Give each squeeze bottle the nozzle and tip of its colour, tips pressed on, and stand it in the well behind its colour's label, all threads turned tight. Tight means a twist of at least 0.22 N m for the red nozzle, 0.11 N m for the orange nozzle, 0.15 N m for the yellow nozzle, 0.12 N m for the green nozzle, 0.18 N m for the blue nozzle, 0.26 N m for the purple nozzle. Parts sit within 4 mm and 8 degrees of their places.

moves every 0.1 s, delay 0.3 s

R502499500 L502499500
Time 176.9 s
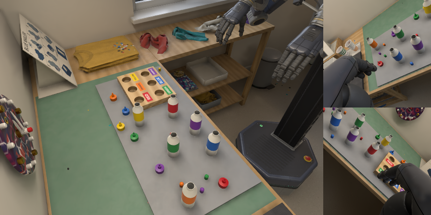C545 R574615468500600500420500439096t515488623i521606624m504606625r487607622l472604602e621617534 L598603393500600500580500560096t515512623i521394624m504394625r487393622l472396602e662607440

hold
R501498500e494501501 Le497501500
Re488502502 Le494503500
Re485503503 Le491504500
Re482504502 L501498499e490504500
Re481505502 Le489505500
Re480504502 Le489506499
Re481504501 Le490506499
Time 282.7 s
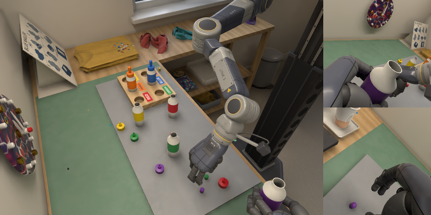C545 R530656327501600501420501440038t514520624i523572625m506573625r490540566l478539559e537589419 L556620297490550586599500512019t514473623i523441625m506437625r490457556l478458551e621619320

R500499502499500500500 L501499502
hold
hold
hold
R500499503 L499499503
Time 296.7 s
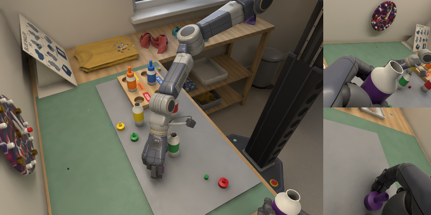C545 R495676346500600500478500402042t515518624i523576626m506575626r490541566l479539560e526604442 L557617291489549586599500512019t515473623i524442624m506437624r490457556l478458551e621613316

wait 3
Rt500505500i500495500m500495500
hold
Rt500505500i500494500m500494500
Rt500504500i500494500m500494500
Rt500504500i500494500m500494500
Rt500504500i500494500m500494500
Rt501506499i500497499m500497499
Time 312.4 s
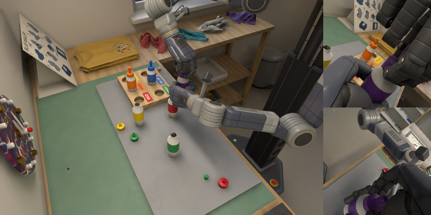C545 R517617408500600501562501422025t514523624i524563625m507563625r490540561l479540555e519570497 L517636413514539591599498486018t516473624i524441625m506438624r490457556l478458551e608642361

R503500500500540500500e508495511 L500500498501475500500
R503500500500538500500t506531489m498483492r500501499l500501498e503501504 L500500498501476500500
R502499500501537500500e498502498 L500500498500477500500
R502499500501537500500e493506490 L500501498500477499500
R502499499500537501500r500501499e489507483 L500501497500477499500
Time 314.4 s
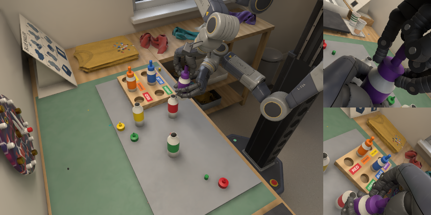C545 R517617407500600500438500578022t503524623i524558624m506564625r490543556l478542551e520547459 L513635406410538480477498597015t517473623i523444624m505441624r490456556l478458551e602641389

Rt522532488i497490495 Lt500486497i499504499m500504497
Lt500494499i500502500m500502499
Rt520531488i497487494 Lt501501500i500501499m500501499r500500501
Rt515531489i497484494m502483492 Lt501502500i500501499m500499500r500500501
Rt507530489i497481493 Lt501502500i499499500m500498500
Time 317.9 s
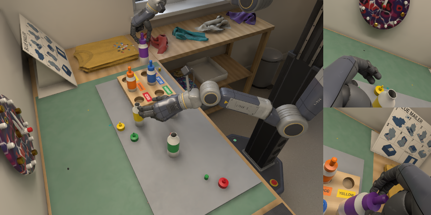C545 R474625480502600502401502489024t516524624i524564625m506561625r490543556l478542551e554585537 L484644394436550558567500574058t515490624i523417626m506417626r490460566l478461559e609644373

Rt499520494i498488496
hold
Rt501520494
hold
R501498499
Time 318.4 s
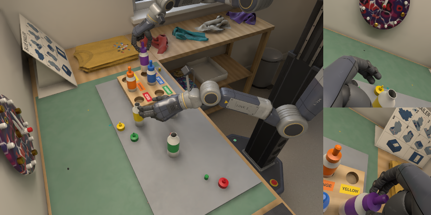C545 R474634481502600501401502488024t514524624i524564625m506562625r490543556l478542551e557591537 L484643394436550558567500574058t515490624i523417626m506417626r490460566l478461559e609644373

hold
R501498499
hold
hold
R502500500501500501500 L501501500
R502505501504500502500t503521494m499489494 L496511502
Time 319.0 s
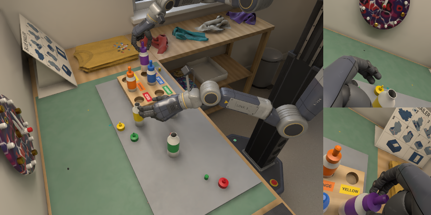C545 R474634481502600501401502488024t514523624i524564625m507562625r490543556l478542551e556591537 L484643394436550558567500574058t515490624i523417626m506417626r490460566l478461559e609644373

R501511502506500503500 L491522504
R501515501 L486530506500501500500
R501515500501500501500 L482535509
R501511500 L482535511
R502507500 L484531511500500501500
R502507500 L488523510
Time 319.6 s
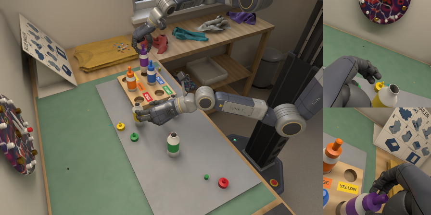C545 R474639481499600507401499488024t515523624i524564625m506561625r490543556l478542551e557593537 L480652396436550558567500574058t515490624i523417626m506417626r490460566l478461559e607643374

R502509500 L492515509
R502513500t501523494m500489495e500503499 L496507505500500500500
R501517501t502527492i497487496m500488495
R500516503501500499500t503531490i497486496 L499501500
R500513504t503532489i498486495m500490496
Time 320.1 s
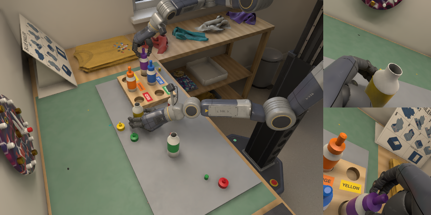C545 R474643481497600507401498488024t515523624i524563625m505561624r490543556l478542551e558596536 L471667402436550559568500573058t515490624i523417626m506417626r490460566l478461559e599640379

hold
hold
hold
hold
L498500502
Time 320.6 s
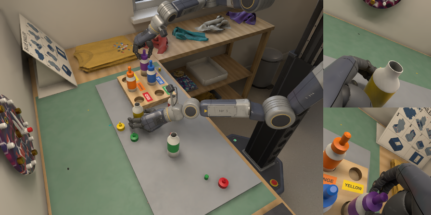C545 R474645480497600507401498487022t516523624i524562624m506558622r490543556l478542551e557596536 L471668402436550559568500573058t515490624i523417626m506417626r490460566l478461559e598639379

L498501503
hold
L499500501
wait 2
R501509504
R501504503
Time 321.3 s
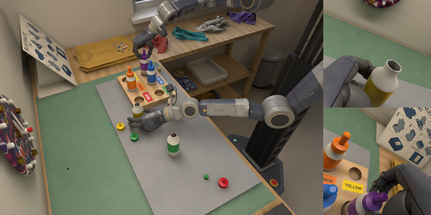C545 R474645480497600507401498488022t516523624i525562624m506557622r490543556l478542551e557596536 L471668403436550559568500573058t515490624i523417626m506417626r490460566l478461559e598639380

R501500502500500500500
R501497501
R502493500
R503490498m499489496
R503491497t502522494i497489497m499492497
R502495498t502521494i497490497
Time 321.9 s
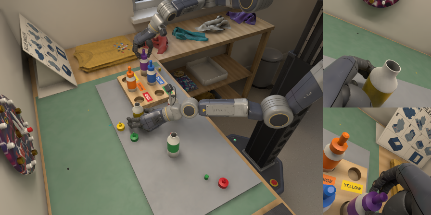C545 R474644481497600507401498488023t516523624i525563625m506558623r490543556l478542551e558596536 L470668403436550559568500573058t515490624i523417626m506417626r490460566l478461559e598639380

hold
Ri498488496
hold
hold
R501501504495500500500
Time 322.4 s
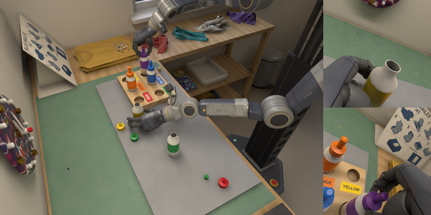C545 R474641480497600507401498488023t516524624i524564625m505559624r490543556l478542551e557595537 L470668403436550559568500573058t515490624i523417626m506417626r490460566l478461559e598639380

R500503508492500500500t500521495
R500504506494500501500
R501505502
R501508499
R501509499e499501499
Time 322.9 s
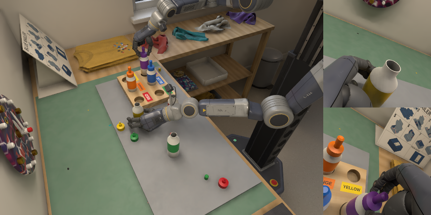C545 R473642482497600500401497488023t516523624i524564625m505559624r490543556l478542551e560597537 L470668403436550559568500573058t515490624i523417626m506417626r490460566l478461559e598639380

R501511499e499501499
R502511500500500500500e501506498
R502507500
hold
hold
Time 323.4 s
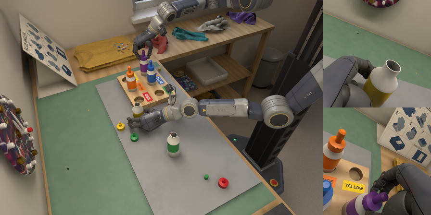C545 R473647482497600499401497488023t515523624i524564625m505559624r490543556l478542551e562599537 L470668403436550559568500573058t515490624i523417626m506417626r490460566l478461559e598639380

Rm501491495
Rt500516496i499492498m500493497 Lt500495501i500503500m501505500
Rt500505499i500497499m500498499 L501499500i500504500
Rt500499500i500501500m499501500 Lt500495500i500504500m500505500
Rt500498500i500502500m500502500 L501499500t500496500i500505500m500506500
Rt500497500i499503500m500503500 L500499500t500496500i500505500m500506500
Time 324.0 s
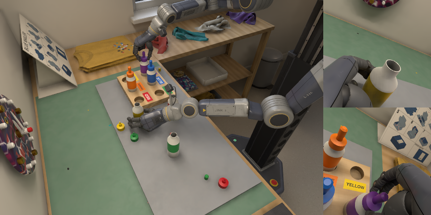C545 R473649482497600499401497488023t515523624i524564625m505559623r490543556l478542551e562600537 L470668403436550559568500573053t515487625i523419626m506420626r490460566l478461559e598639380

Rt500496500i500504500m500504500 L500499501t500496500i500506500m500506500
Ri500506500m500510501r500498504l500498504 Lt500496500i500506500m500506500
R501499499t500501500m501509501r500499503l500499503 L501499500t500495500i500506500m500506500
R501496499m501507501r500498506l501498505 Lt500495500i500507500m500506500
R501482499m501503501 L500499500t500494500i500507500m500506500
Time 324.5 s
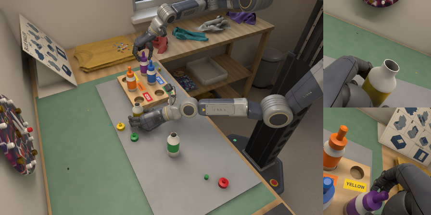C545 R473649482497600499401497488033t515519624i524569625m505564623r490543556l478542551e562600537 L470668404436550559568500573038t515481625i523427626m506429626r490460566l478461559e598639380

R502467500500499500500l500500502 Lt500499499i500507499m500501499
R504456502500493500500r500500502l500500502 L501499500i500507499
R507454504500484500500r500500502e504473509 L501499500i500506500
R511470507500473499500r500500502 L501498501t500499500i501500500
R514489510500465499500r500500502l500500502 Lt500492499i500500499m500504499r500500499
